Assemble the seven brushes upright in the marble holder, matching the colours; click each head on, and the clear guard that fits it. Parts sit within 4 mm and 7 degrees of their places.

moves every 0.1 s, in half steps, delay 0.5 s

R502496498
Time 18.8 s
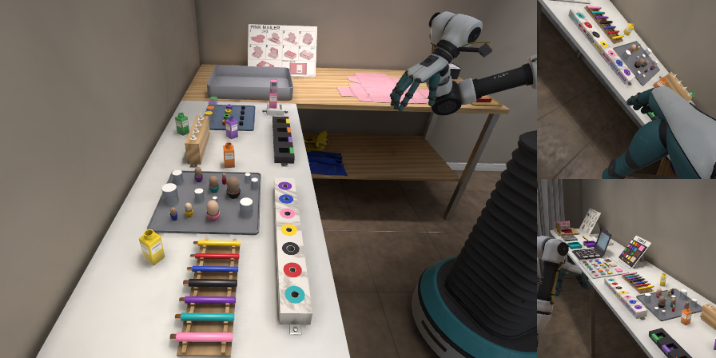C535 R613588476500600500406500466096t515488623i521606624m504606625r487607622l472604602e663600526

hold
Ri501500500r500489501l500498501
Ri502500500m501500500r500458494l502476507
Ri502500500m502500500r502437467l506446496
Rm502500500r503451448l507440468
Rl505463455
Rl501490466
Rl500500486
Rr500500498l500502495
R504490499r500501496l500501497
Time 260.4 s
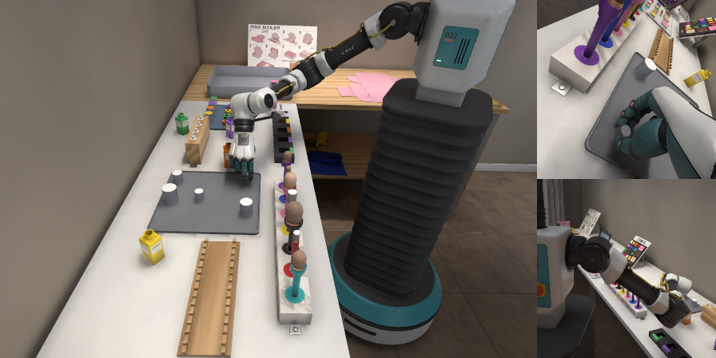C535 R489648466500600500501500400013t515532625i524559627m506560626r490540566l479539560e541589546

R502474500l501500498
R505456493500502500500r500500497l500500498
R512442478502506500500r500500497l500500498
R521430459504514501500
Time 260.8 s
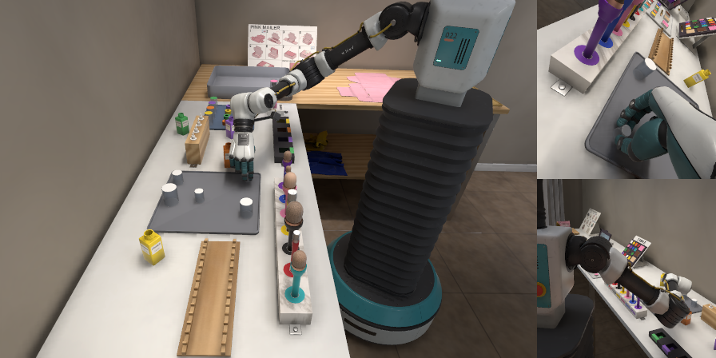C535 R488648466500600500501500400011t515534624i524559625m506561625r490540563l479539557e541589546

R530424440504520501500r500501498l500501498
R542422428504526501500
R549420425504530503500
R554420428502534502500r499501499l500501499
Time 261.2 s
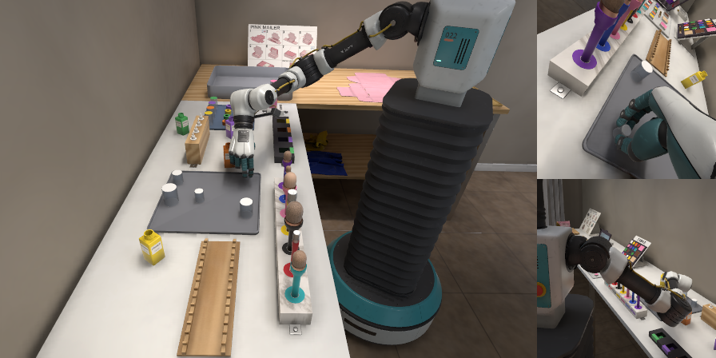C535 R489644465500600500501500400011t515534624i524559625m507560626r490540560l479539555e540587548

R557422432499536504500
R560426439497538504500
R564428443495540503500t502514496r500501499
R563442451494538501500
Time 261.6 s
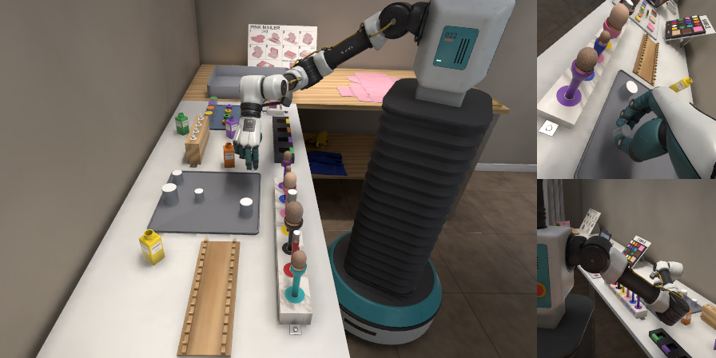C535 R495627453500600503485503401011t515534624i524559625m507560626r490541558l479541552e541593539

R559460461494534501500
R545486473496526499500
R527512486498514500500
R511522496500506500500
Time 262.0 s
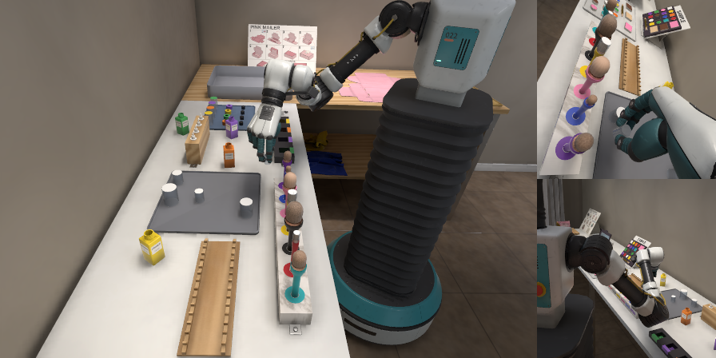C535 R505614441499600503463502407011t515534624i524559625m507560626r490541557l478541552e548602524

R504514501
hold
hold
R504496499
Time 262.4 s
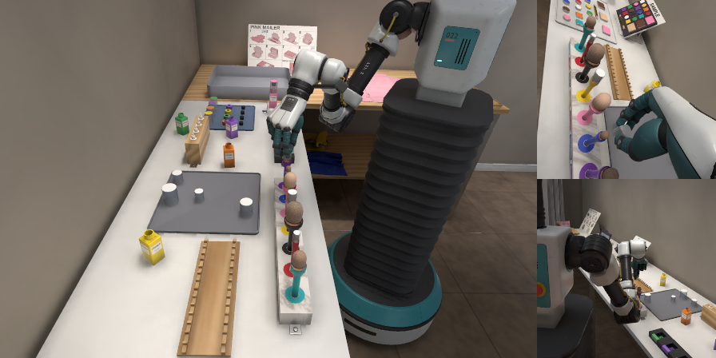C535 R517606432499600498441498419011t516534624i524559625m507560626r490542556l478541551e566611502

R504498499
R504508501500500502500
R504520501
R504524501
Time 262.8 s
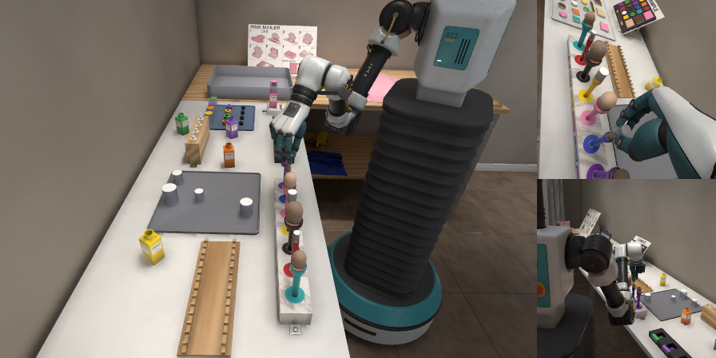C535 R518609432499600498440498420011t516534624i524559625m507560626r490542556l478541551e568612502

R502520500
R502516500
R502514500
R504508501
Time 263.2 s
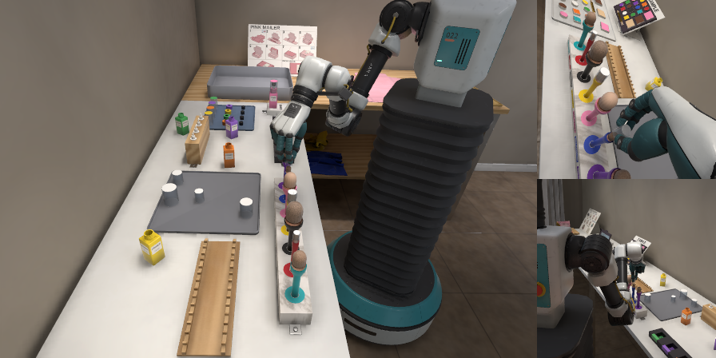C535 R518611432498600498440498420011t516534624i524559625m507560626r490542556l478541551e570613502

hold
hold
hold
Rt501507498i499496499m500496498
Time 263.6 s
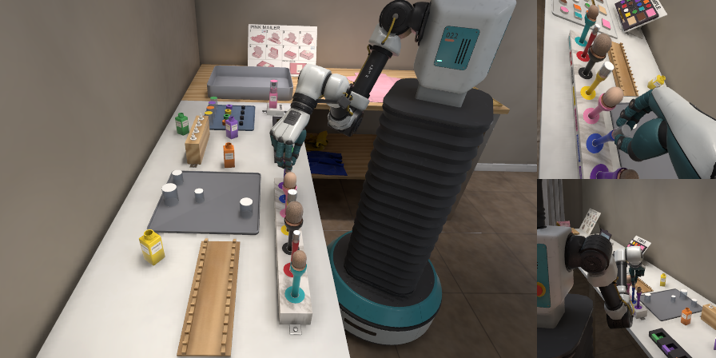C535 R518615432498600498440498420011t516534624i524559625m507560626r490542556l478541551e571614504

Rt500499500i500499500m500499500
Rt500498500i500502500m500502500
Rt500497500i500504500m500504500
Rt500498500m500504500
hold
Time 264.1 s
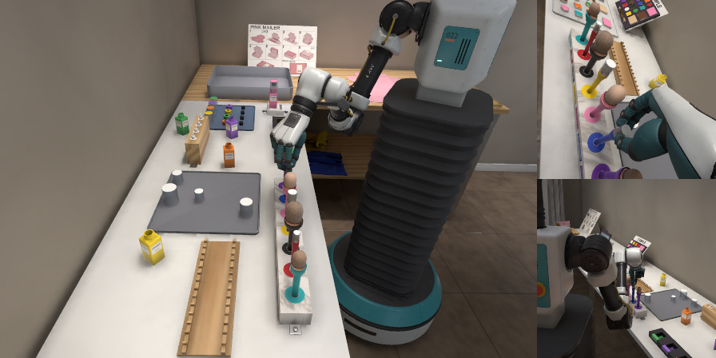C535 R518616432498600498440497420011t516534624i524559625m507560626r490542556l478541551e571614505

Ri500502500r500500503l500499502
Rt499500500r500499504l501498506
R502488498i499501500r500498507
R502472498502500498500r500499505l500499502
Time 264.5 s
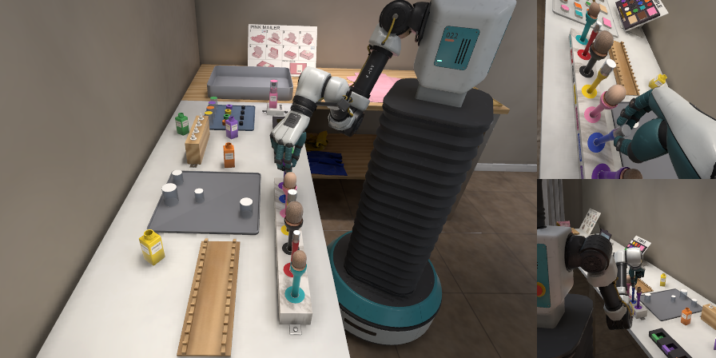C535 R518616432498600498440498420018t516530624i524562626m507564626r490542556l478541551e571614505

R502468498503500496500r500499505l500500502
R502480500502500498500r500500502
Rr500500502
Rl500500502
